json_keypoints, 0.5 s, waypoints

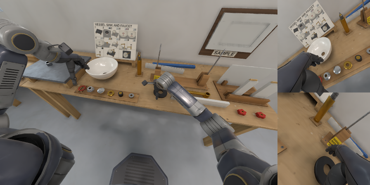R 577 -56 817, 2 -4 -100, 99 12 1, 96, tips 15 -22 118, 21 116 118, 4 116 120, -12 116 117, -28 113 96. L 447 349 1034, 0 0 -100, -100 0 0, 96, tips 15 12 123, 21 -106 124, 4 -106 125, -13 -107 122, -28 -104 102. Base. Camera 110 11 1330, 65 8 -76, 13 -99 0
{"right": {"points": [575.3, -50.9, 936.9, 519.8, -62.8, 816.3, 635.0, -49.0, 817.8], "thumb": [15.3, -21.6, 117.5], "index": [20.8, 115.6, 118.5], "middle": [4.0, 115.9, 119.7], "ring": [-12.1, 115.9, 116.5], "little": [-28.1, 113.5, 95.6]}, "left": {"points": [446.8, 349.4, 1153.8, 388.5, 349.1, 1033.9, 504.5, 349.1, 1033.6], "thumb": [15.1, 12.0, 123.1], "index": [21.1, -105.7, 124.2], "middle": [4.0, -106.2, 125.3], "ring": [-12.5, -106.9, 121.5], "little": [-28.1, -104.4, 102.2]}, "base": [0.0, 0.0, 0.000]}

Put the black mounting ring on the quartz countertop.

{"right": {"points": [599.8, -74.1, 936.6, 546.4, -53.4, 816.3, 650.5, -104.5, 817.2], "thumb": [15.3, -21.8, 117.4], "index": [20.9, 115.2, 118.8], "middle": [3.9, 115.1, 120.0], "ring": [-12.1, 116.2, 116.4], "little": [-27.9, 113.6, 95.9]}, "left": {"points": [447.0, 349.2, 1153.7, 388.8, 348.9, 1033.8, 504.8, 349.0, 1033.6]}}
